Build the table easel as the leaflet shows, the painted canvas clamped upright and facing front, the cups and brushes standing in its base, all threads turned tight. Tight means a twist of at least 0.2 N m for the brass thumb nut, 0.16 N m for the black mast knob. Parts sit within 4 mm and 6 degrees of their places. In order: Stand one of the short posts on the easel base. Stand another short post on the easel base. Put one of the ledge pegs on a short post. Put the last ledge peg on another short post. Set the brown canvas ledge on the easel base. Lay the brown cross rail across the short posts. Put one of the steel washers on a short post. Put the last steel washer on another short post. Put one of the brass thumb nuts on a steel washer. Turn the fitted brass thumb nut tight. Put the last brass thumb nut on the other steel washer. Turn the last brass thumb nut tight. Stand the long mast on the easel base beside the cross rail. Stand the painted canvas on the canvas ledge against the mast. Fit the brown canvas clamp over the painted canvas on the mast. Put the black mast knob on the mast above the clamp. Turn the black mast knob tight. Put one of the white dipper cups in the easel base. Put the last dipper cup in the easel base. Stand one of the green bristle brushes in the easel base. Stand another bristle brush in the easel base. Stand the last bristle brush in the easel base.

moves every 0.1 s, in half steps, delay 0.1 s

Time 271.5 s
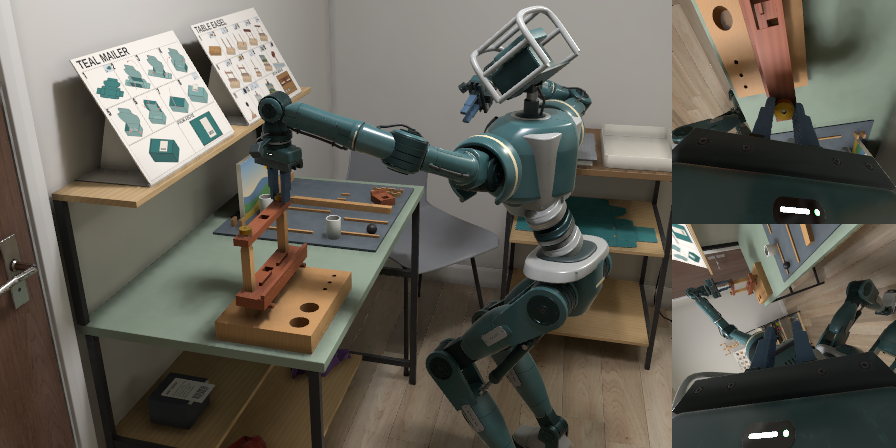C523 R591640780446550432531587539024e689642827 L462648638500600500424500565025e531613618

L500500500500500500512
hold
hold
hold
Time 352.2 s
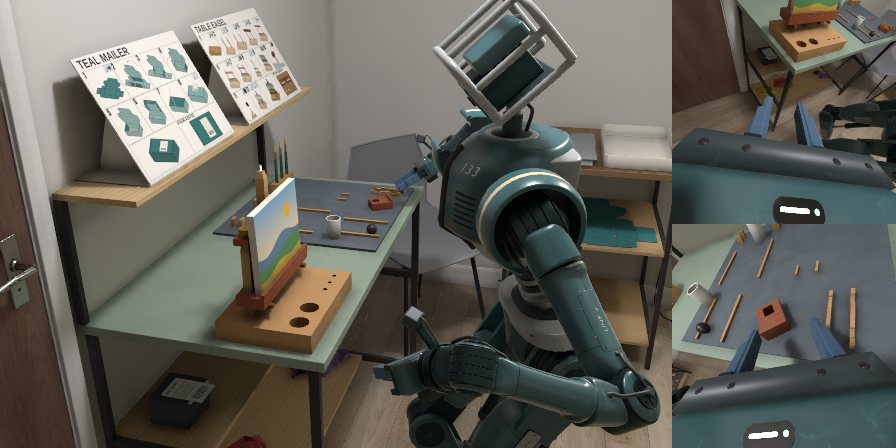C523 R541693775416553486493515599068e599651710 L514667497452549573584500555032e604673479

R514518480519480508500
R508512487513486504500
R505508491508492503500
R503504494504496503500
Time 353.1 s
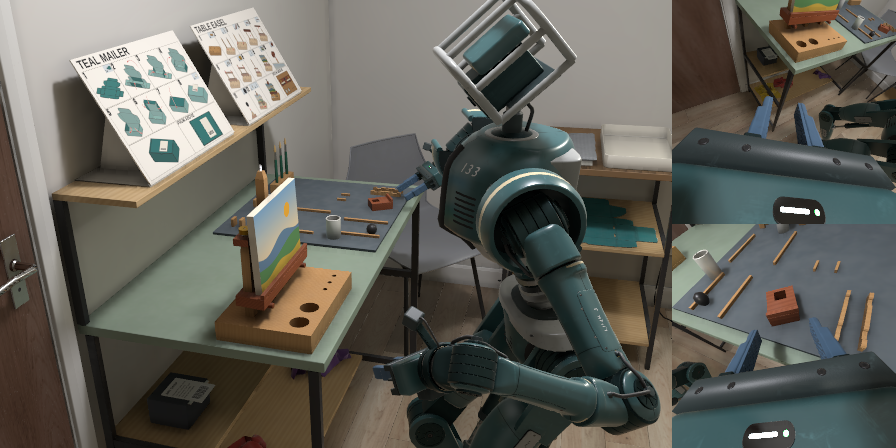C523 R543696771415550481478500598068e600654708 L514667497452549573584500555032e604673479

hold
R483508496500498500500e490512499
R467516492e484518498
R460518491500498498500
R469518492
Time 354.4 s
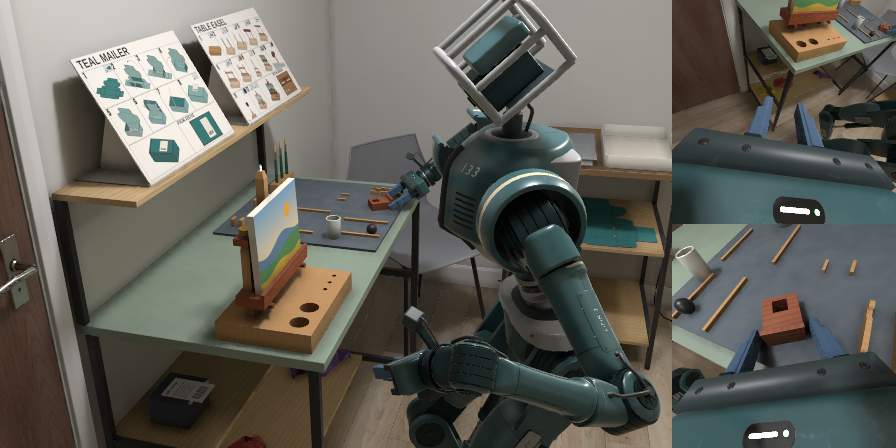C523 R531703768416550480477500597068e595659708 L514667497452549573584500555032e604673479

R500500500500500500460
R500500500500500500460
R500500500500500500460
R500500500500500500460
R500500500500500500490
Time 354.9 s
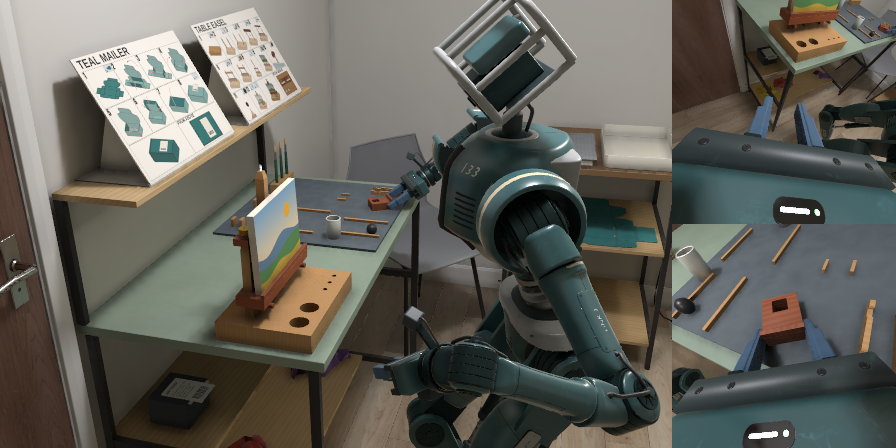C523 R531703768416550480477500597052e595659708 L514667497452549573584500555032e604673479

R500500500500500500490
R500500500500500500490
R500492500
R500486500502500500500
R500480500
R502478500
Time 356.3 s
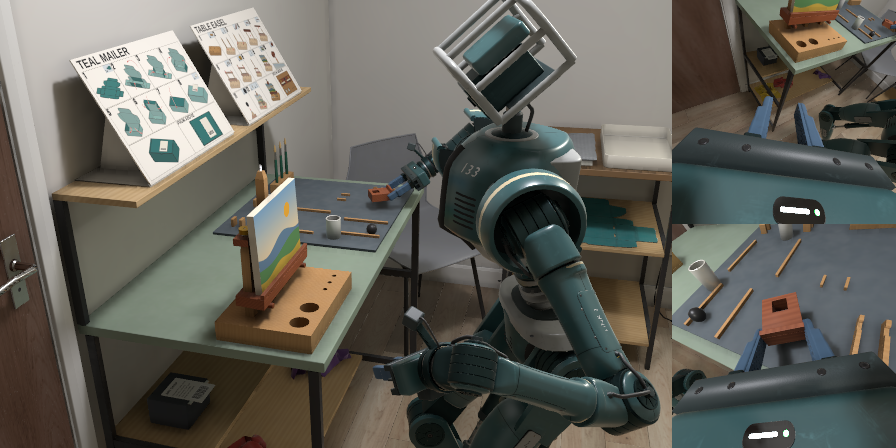C523 R531695768416550481477499597051e599657707 L514667497452549573584500555032e604673479

R497410492494502487500
R494386487494502483500e534450510
R492388485494502485500e523452509
R487392481494502487500e517452510
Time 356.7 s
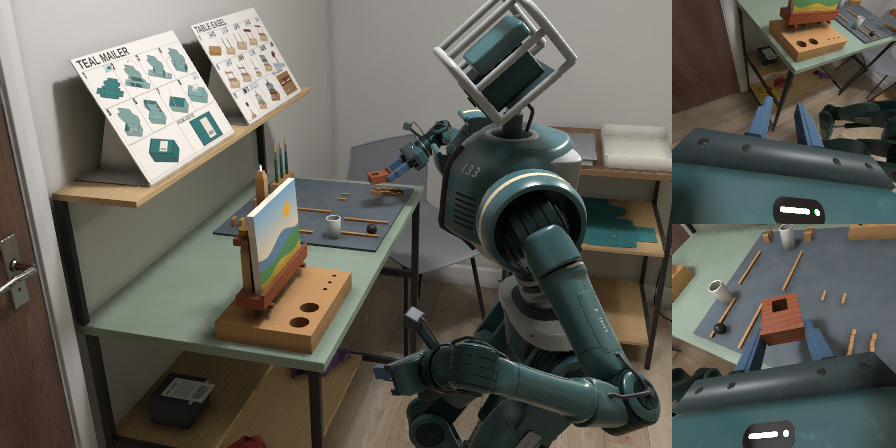C523 R530677766420557480479505598051e605650708 L514667496452549573584500555032e604673479

R485392478492504487500e510452513
R480394472492504487500
R475396467490504487500
R471398463488504487500
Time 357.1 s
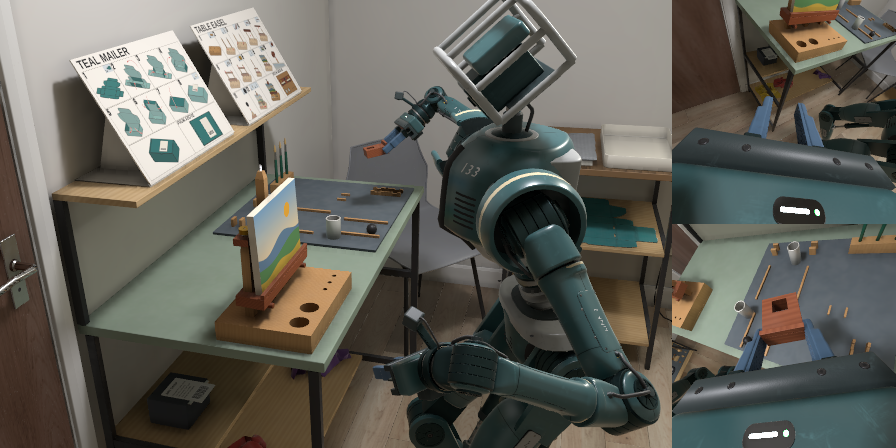C523 R527655761426564480483512598051e607639711 L514667497452549573584500555032e604673479

R467400462488504487500e476460519
R460404457489502489500
R454408456487504492500
R449412450485504492500
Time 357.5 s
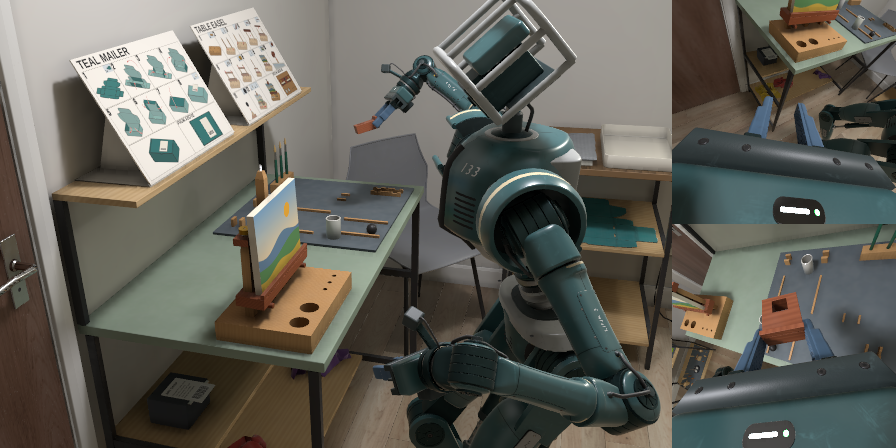C523 R519634752431569476487521597051e603630715 L514667497452549573584500555032e604673479

R444418445483504492500
R440424441481502494500e440478520
R435430436477502497500
R434434430474500499500
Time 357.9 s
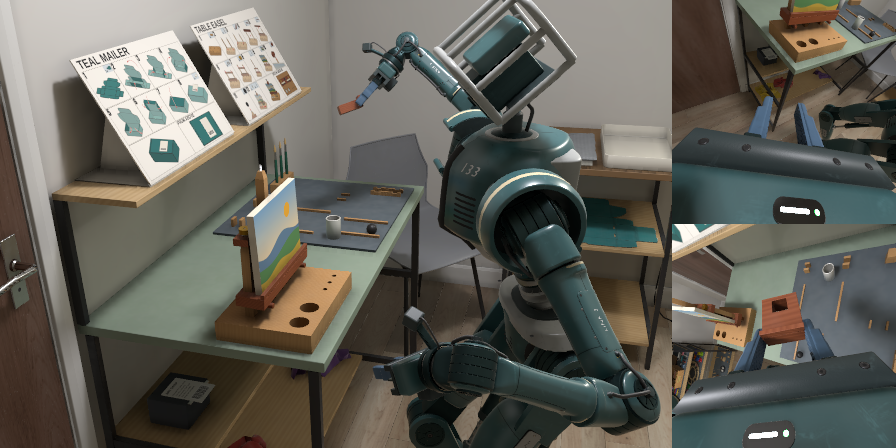C523 R507617741434569469491534594051e593623719 L514667497452549573584500555032e604673479

R435438424472498500500
R439444419468496500500
R443450417464494499500
R447458418462492501500
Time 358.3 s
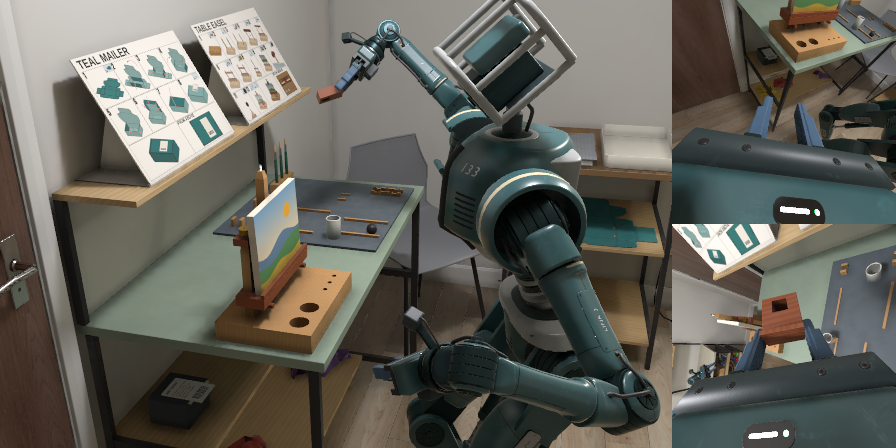C523 R493605724435561454491554584051e580620722 L514667497452549573584500555032e604673479

R453464419460490503500
R457470421460492503500
R457474421462492503500
R458476423462494505500
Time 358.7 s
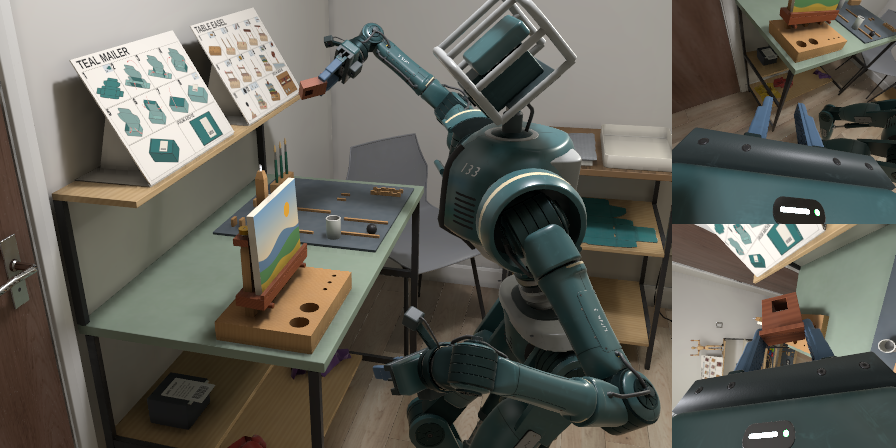C523 R483597707438544435485575564051e574619722 L514667497452549573584500555032e604673479

R460478423460494505500
R462480422460494505500
R464482422460494505500
R464482422460496503500
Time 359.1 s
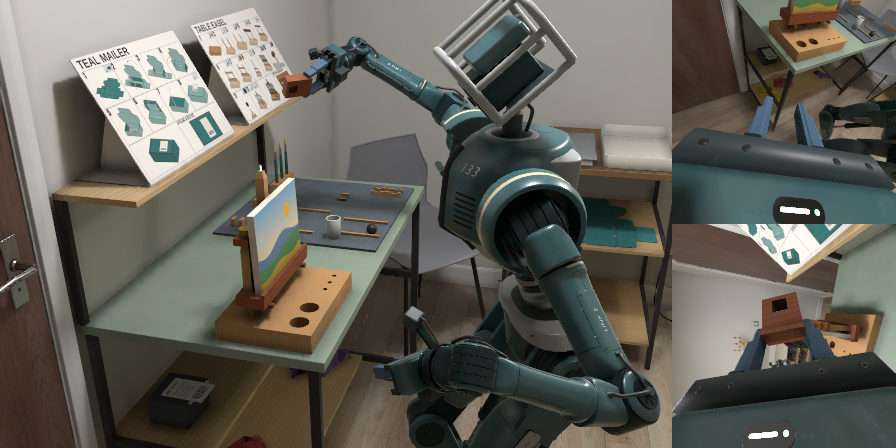C523 R474593690440521423480590540051e572619722 L514667497452549573584500555032e604673479

R464482424462498503500
R466482424462498505500
R467482422460498505500
R467484422460500503500
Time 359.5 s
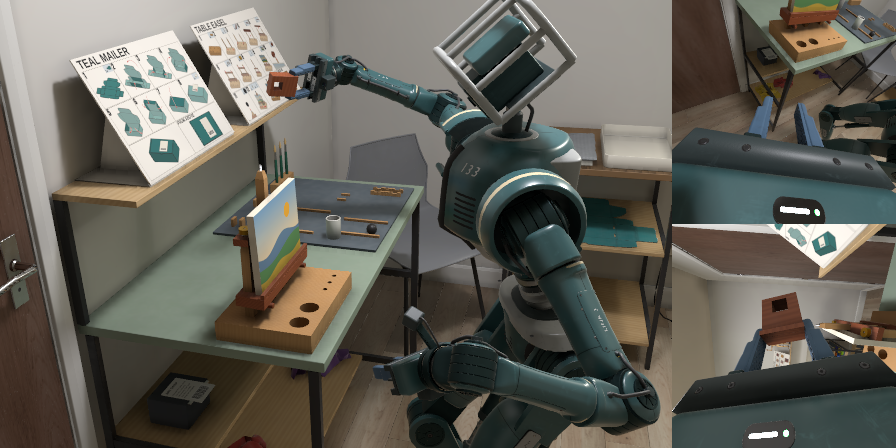C523 R466589674442496419477597512051e569619722 L514667497452549573584500555032e604673479

R471486429464500501500
R482492456478500501500
R494498485
R502500500498500500500
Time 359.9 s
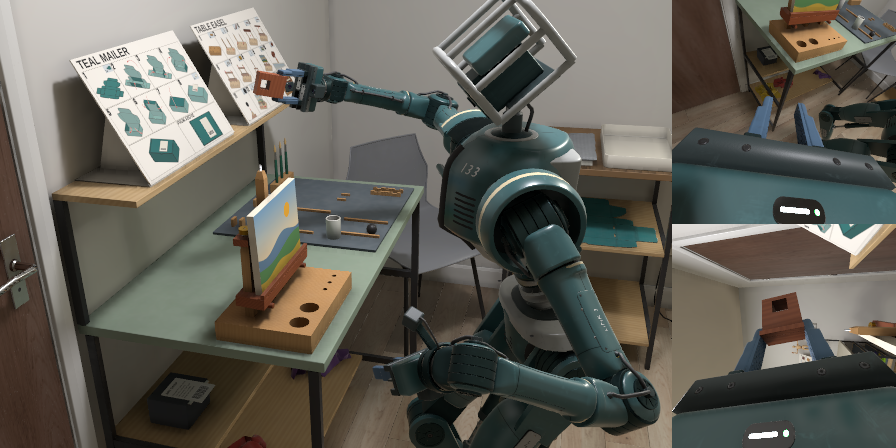C523 R461587662442479422476597492051e564619722 L514667496452549573584500555032e604673479

hold
R500498500
hold
R499498494498500500500
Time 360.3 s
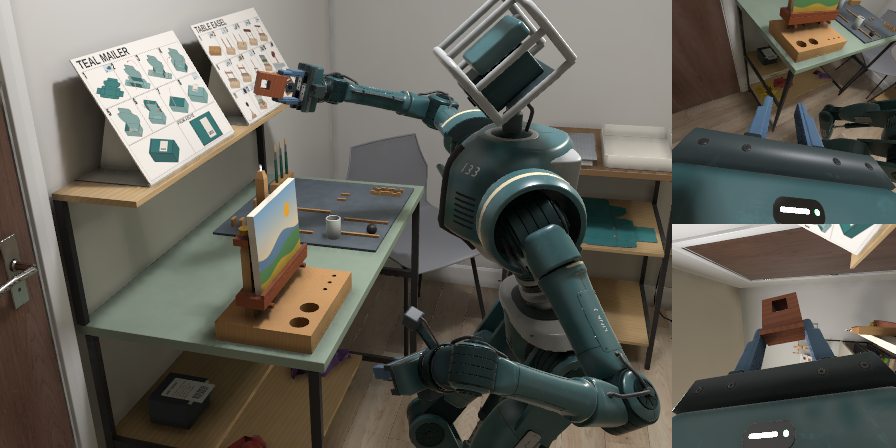C523 R461587662442479422476597491051e564619722 L514667497452549573584500555032e604673479

R490492467484502500500
R480488440470502502500
R477490432464502501500
R480492438466502500500
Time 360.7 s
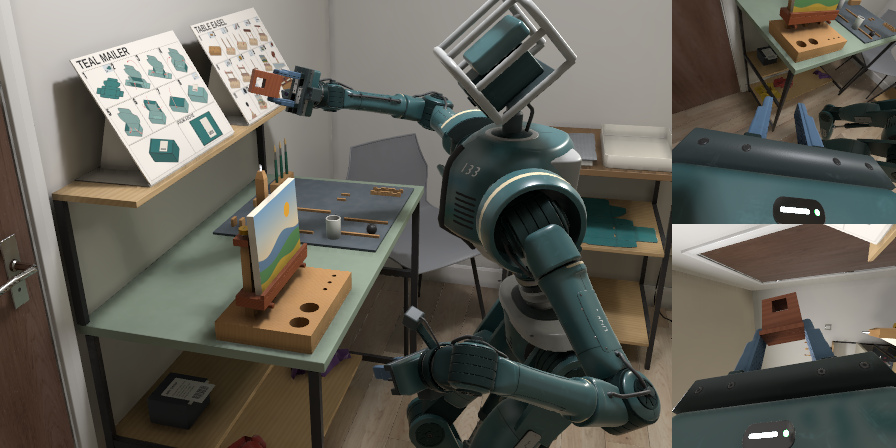C523 R459585653441467426475594478051e561619721 L514667496452549573584500555032e604673479

R484492444468504500500
R487494445470504500500
R487496449467502498500e445538483 Le502500500
R489496449464502499500
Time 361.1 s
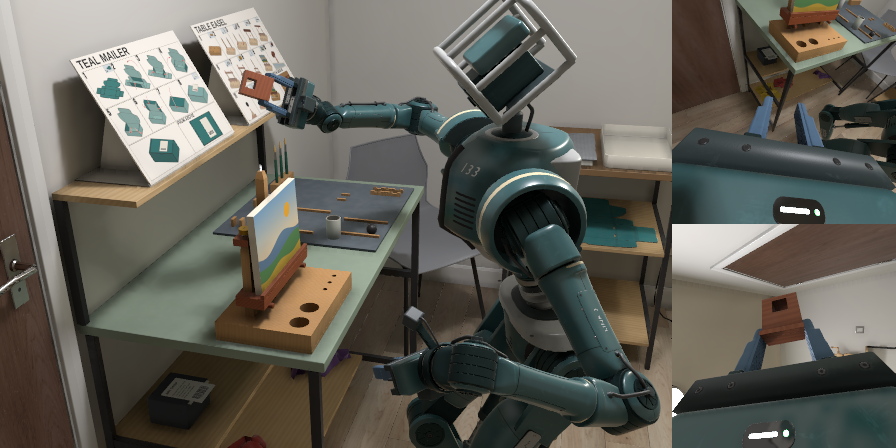C523 R455584641440452437475587457051e551621719 L514667497452549573584500555032e604673479

R491500449462504499500
R493500450462506499500
R496502454461506497500
R500502456461506495500
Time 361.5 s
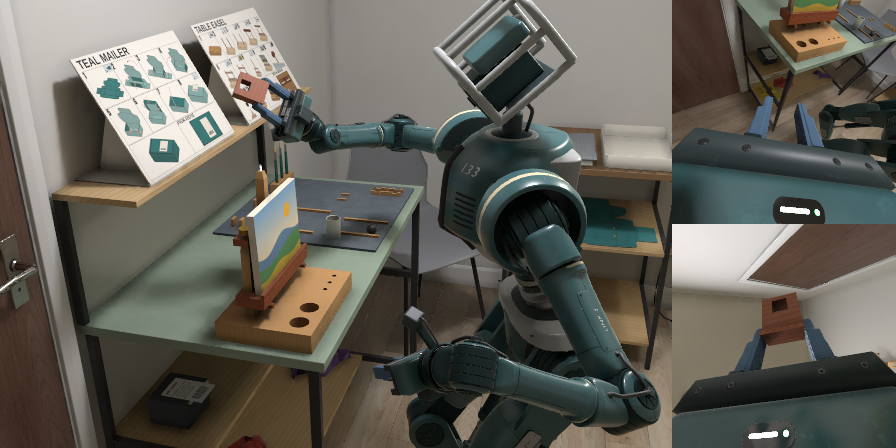C523 R454584630438436454474572435051e537631713 L514667497452549573584500555032e604673479

R504504457461504495500
R507504461461504495500
R509502464463506495500
R512508466462506491500
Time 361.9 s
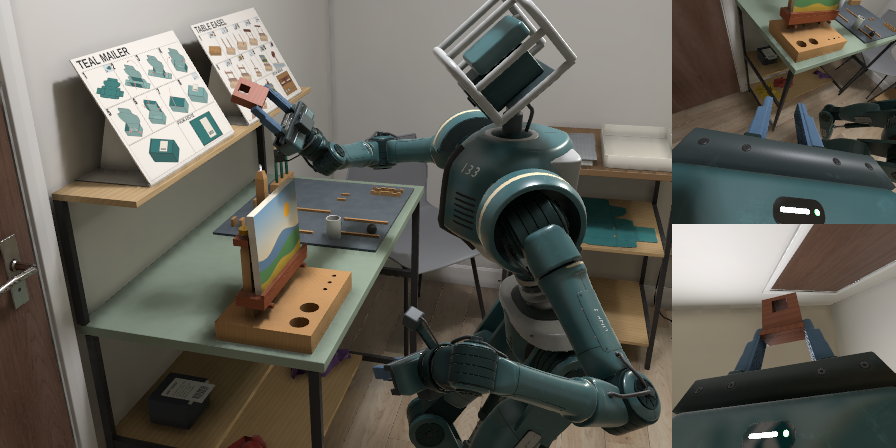C523 R455584621434429476474552418051e524640702 L514667497452549573584500555032e604673479

R514518470462504489500
R515534476462504489500
R514548480464506487500
R512554482466506484500e483548432
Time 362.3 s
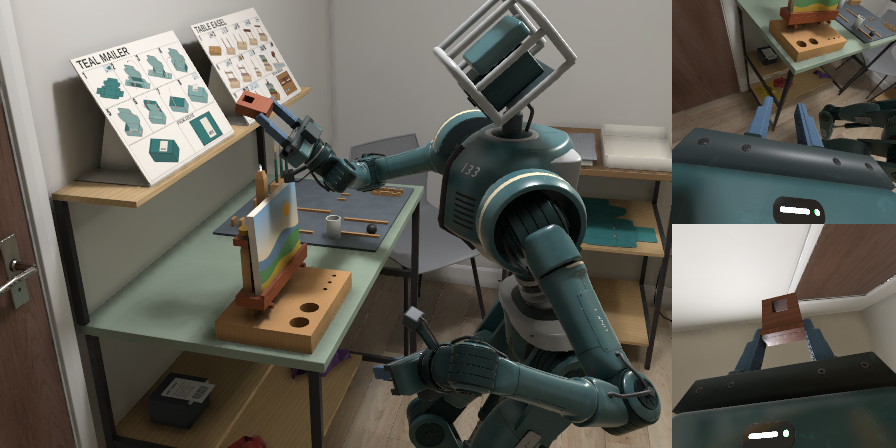C523 R458589615428431498474530408051e514649688 L514667497452549573584500555032e604673479

R512554486466506484500e487544435
R511554492465506482500
R509552495467506482500
R508546497476504487500
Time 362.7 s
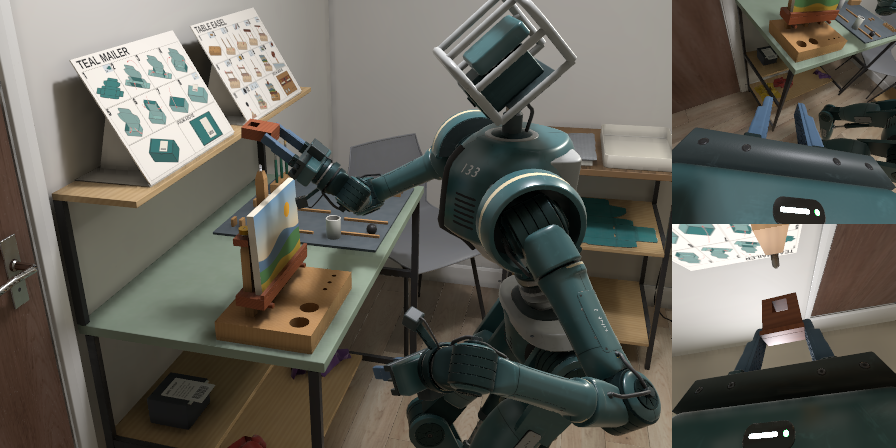C523 R461601613420442518472509404051e512660674 L514667497452549573584500555032e604673479

R504542497485502492500
R502532500491502495500
R500520500496500497500
R500510500498500498500
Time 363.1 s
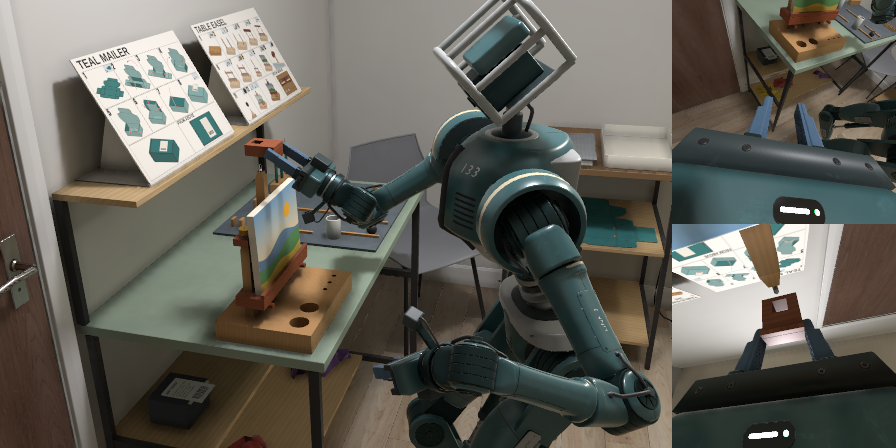C523 R461609613418449525470501405051e513666668 L514667497452549573584500555032e604673479

R500506500
hold
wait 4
R502502500
R502506498
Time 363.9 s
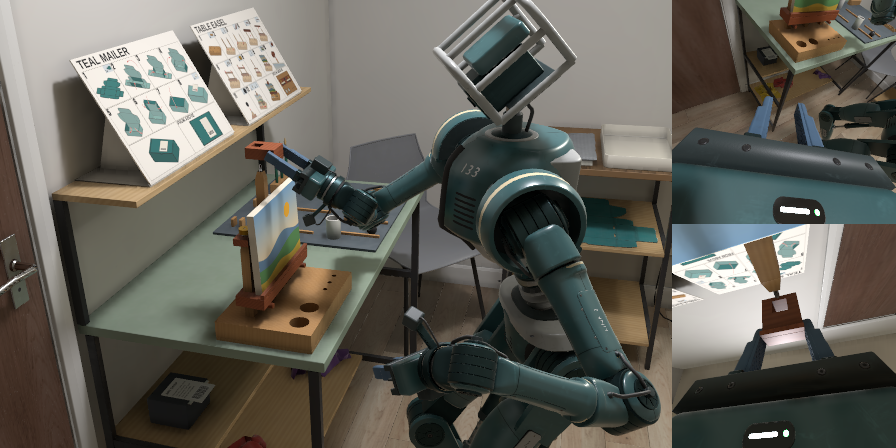C523 R461610613417450526470500404051e514667667 L514667497452549573584500555032e604673479

R504508497
R503508496500500498500
R504510497
R504510497
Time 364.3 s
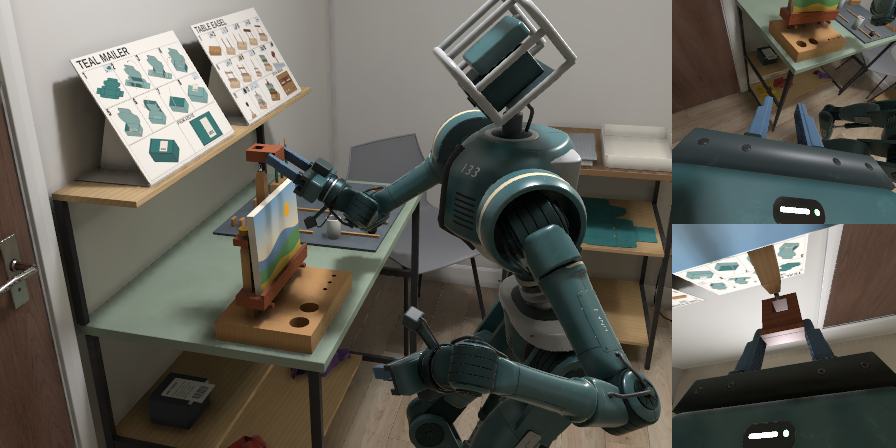C523 R462611612417451526470500404051e514667667 L514667497452549573584500555032e604673479

R502510500
R500510500
R498512500
R500512500
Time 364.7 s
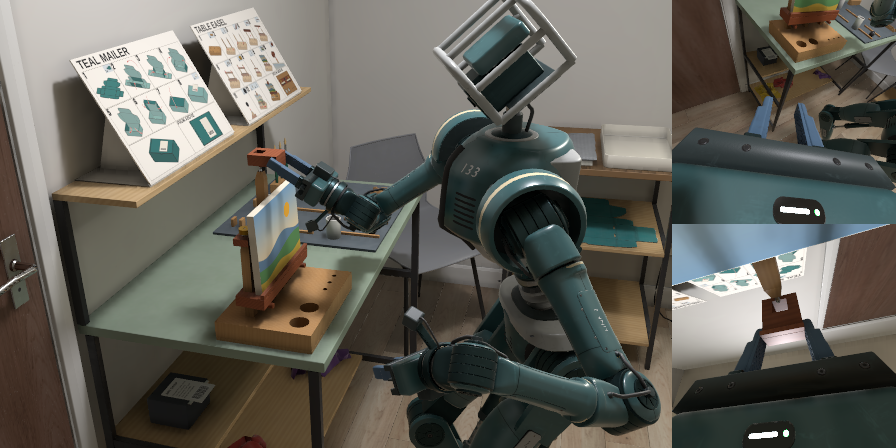C523 R463613612417451526470500404051e515669667 L514667497452549573584500555032e604673479

R500510500
R500510500
R500510500e500498502
R500510500e500498502
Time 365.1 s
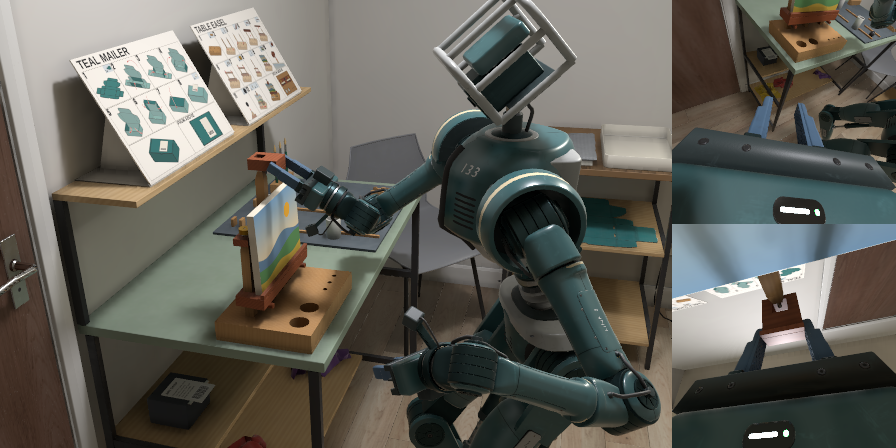C523 R462616612417451526471500404051e516669668 L514667497452549573584500555032e604673479

R500510498e502500502
R500512498
R498510500
R498510500
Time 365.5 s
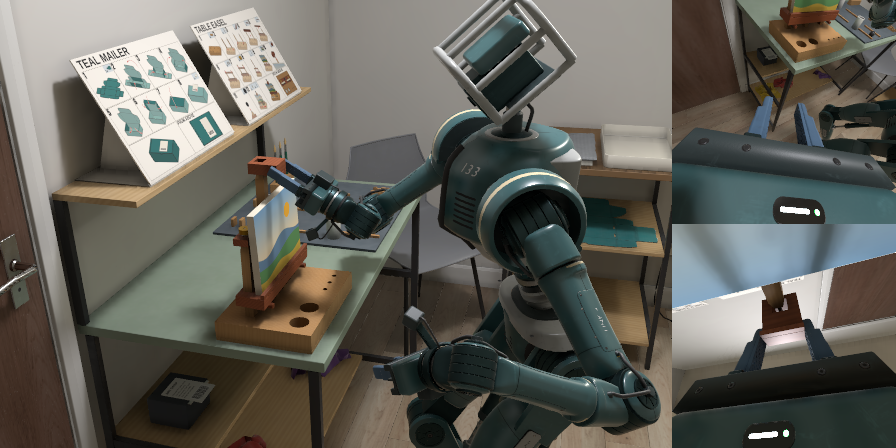C523 R463618612417451526471500404051e517669668 L514667497452549573584500555032e604672479

R500512500
R500512500
R500510500
R500510500
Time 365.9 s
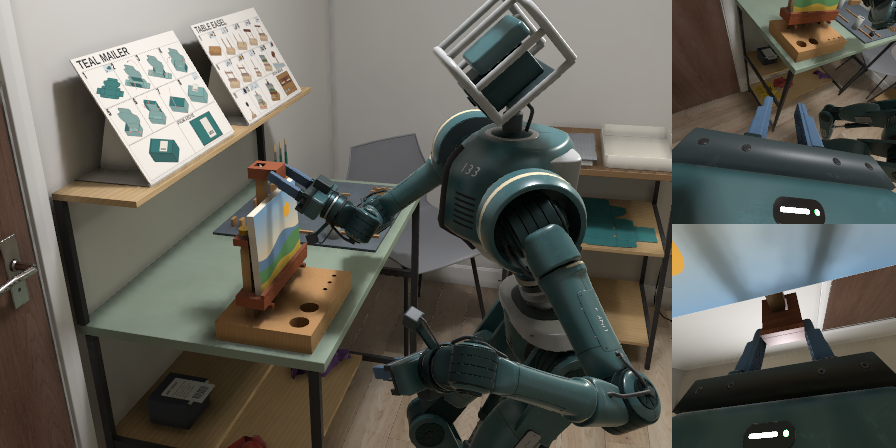C523 R462621612417451526470500404051e518670669 L514667497452549573584500555032e604672479

R500510500
R500510500
R500512500
R498512500
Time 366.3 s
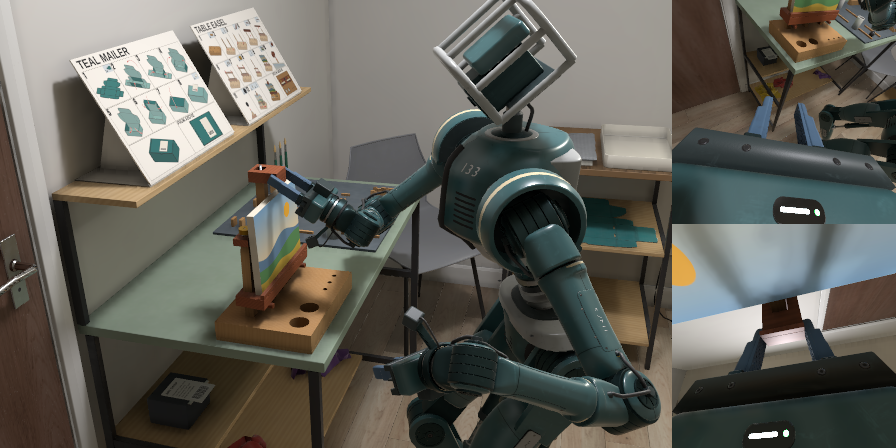C523 R462623612417451526471500404051e518671669 L514667497452549573584500555032e604672479

R498510500
R500510500
R500512500
R500512500
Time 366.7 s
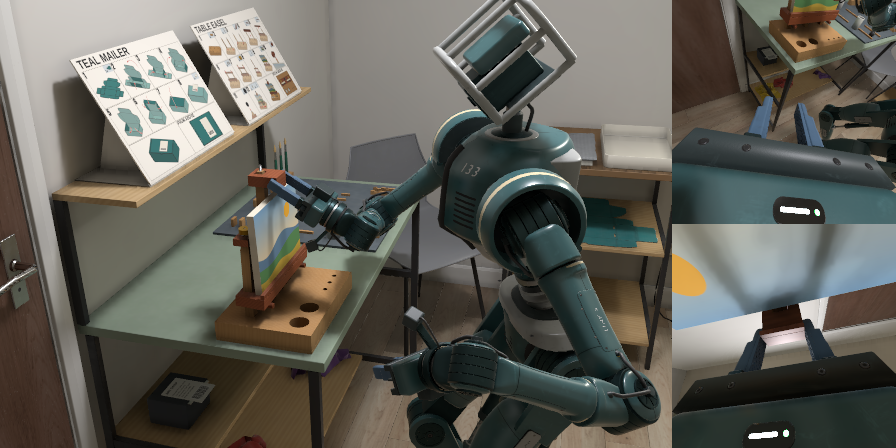C523 R462625612417451526471500404051e519672669 L514667497452549573584500555032e604672479

R500510498
R500510498
R500510498
R498510500
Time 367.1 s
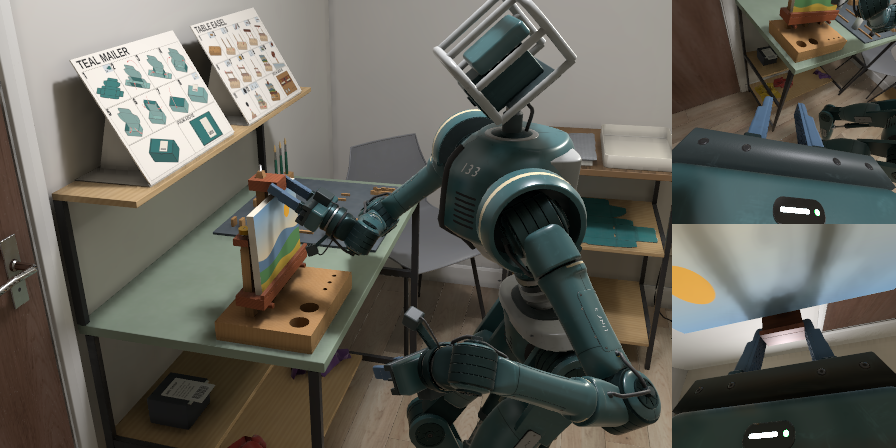C523 R462628612417451526470500405051e520673669 L514667497452549573584500555032e604672479

R498512500
R500512498
R500512498
R500510498
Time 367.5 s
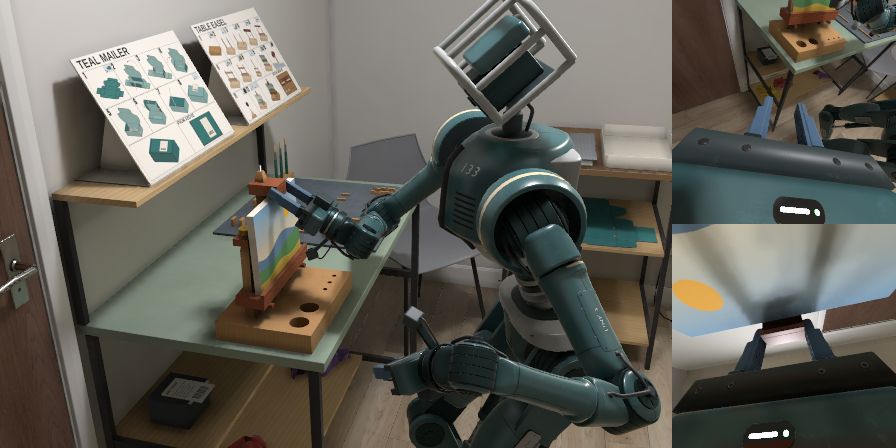C523 R462630612417451526470500405051e521673670 L514667497452549573584500555032e604672479

R500510498
R500510498
R500510498
Re496496503
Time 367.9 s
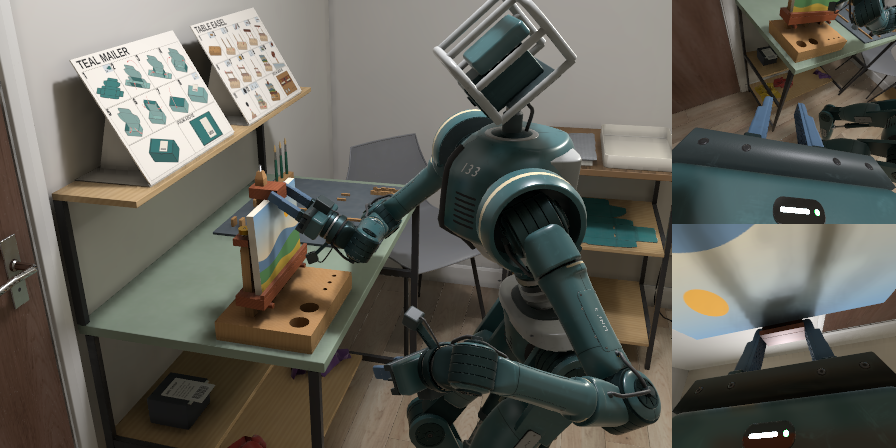C523 R462632612417451526470500405051e522674670 L514667497452549573584500555032e604672479

R498498500e500500500
hold
hold
hold
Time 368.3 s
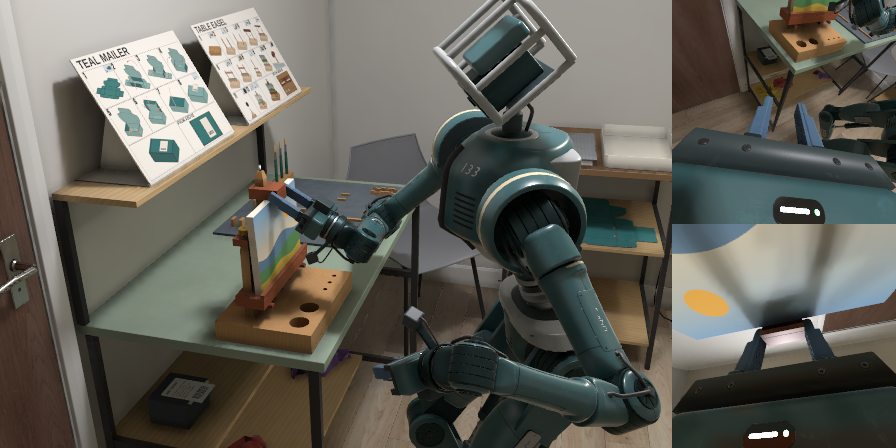C523 R462632612417451526470500404051e522674670 L514667497452549573584500555032e604672479

hold
hold
R500500498500500500517
hold
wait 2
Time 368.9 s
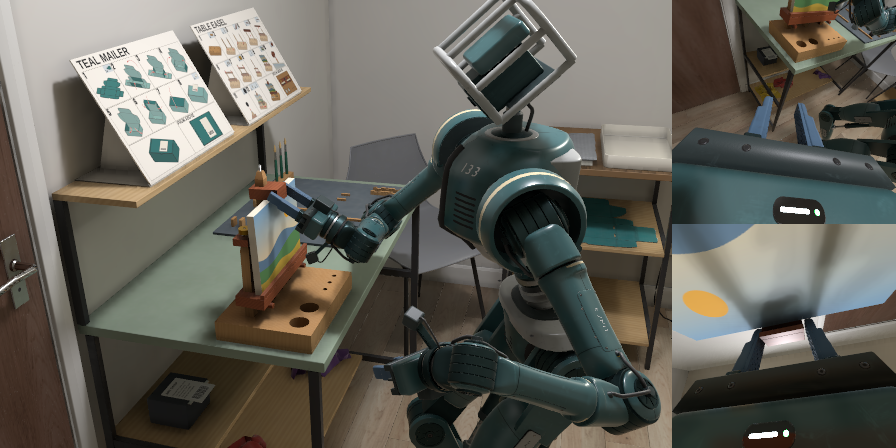C523 R462632611417451526470500405060e522674669 L514667497452549573584500555032e604672479

hold
hold
R506504499
R518510496
R527516492
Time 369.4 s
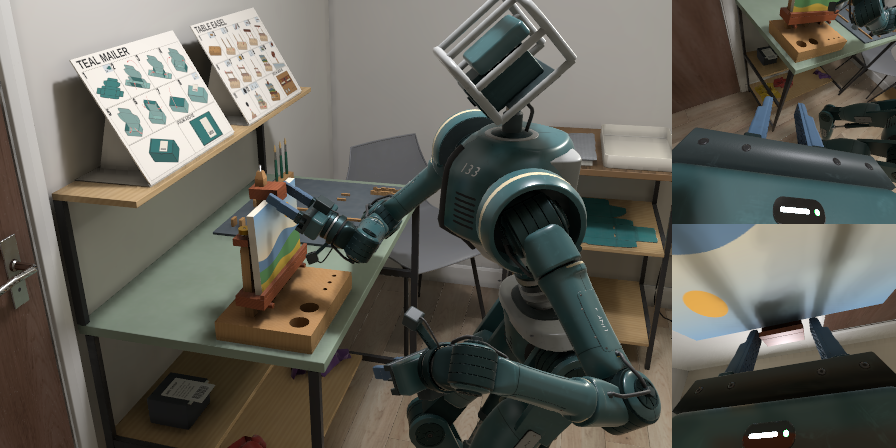C523 R462632611417451526470500404068e522674669 L514667497452549573584500555032e604672479

R531518490
R531518490
R531520490
R525516493
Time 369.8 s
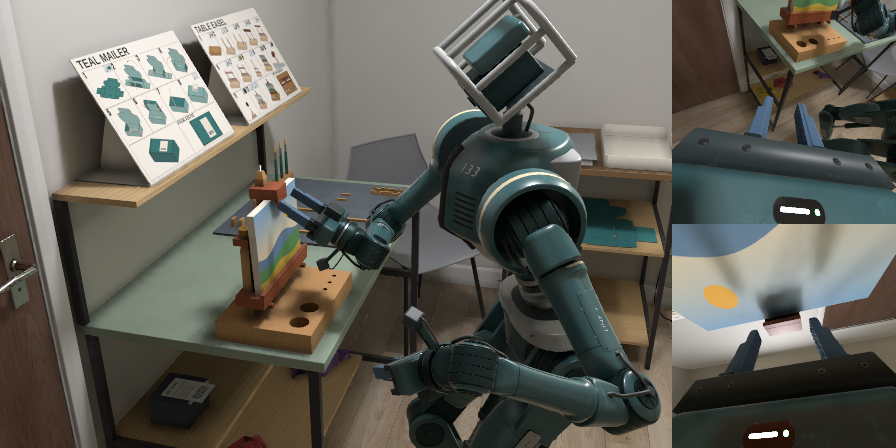C523 R469636609417451526470500404068e525677668 L514667497452549573584500555032e604672479

hold
hold
hold
hold
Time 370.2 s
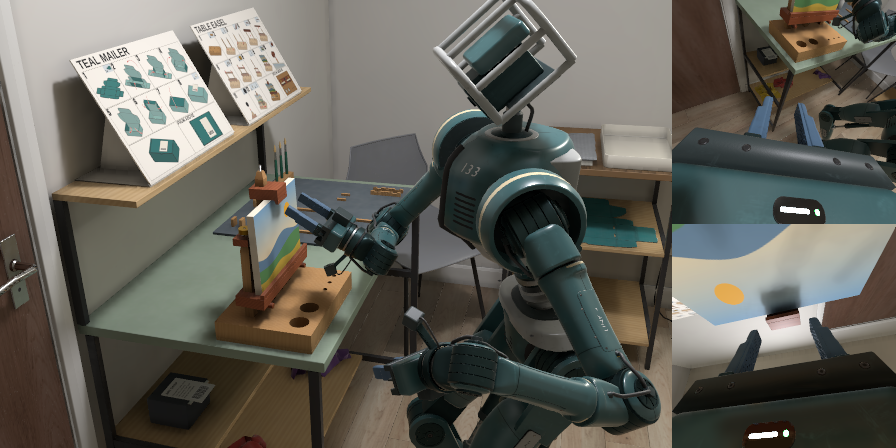C523 R472638609417451526470500404068e526679668 L514667497452549573584500555032e604672479

R505510509507486505478
R511522519515474508500e517472584
R513526524519468510500e522458602
R511522525519466510500
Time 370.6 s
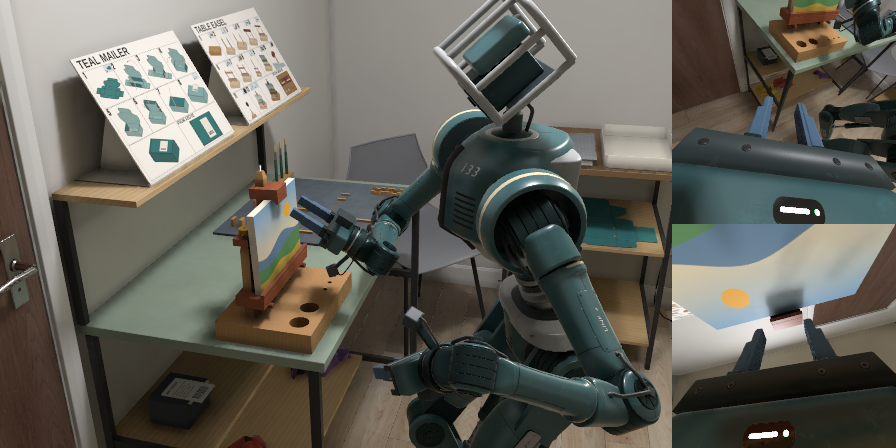C523 R473641611416447512482506402049e528676676 L514667497452549573584500555032e604672479

R509522525519466508500
R510520527519468508500
R512518529519468506500
R514516530521468503500
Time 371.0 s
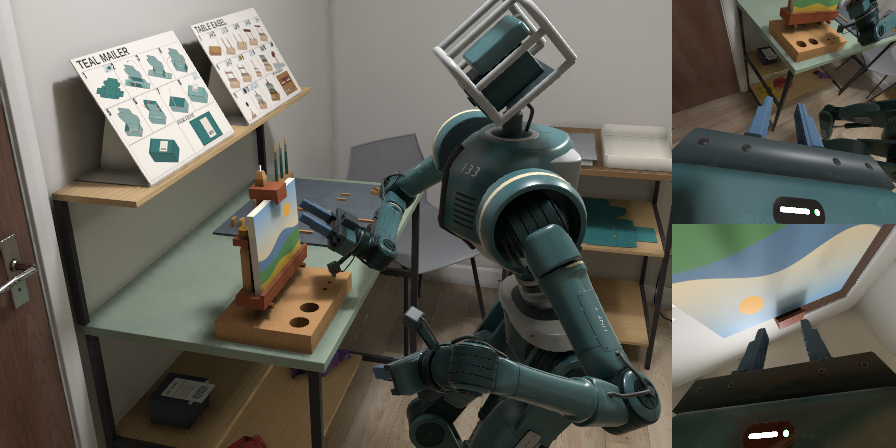C523 R476645616420442484506519402046e535665696 L514667497452549573584500555032e604672479

R517514536520468501500
R518516542520468497500
R520526548521468491500
R521534552522470487500
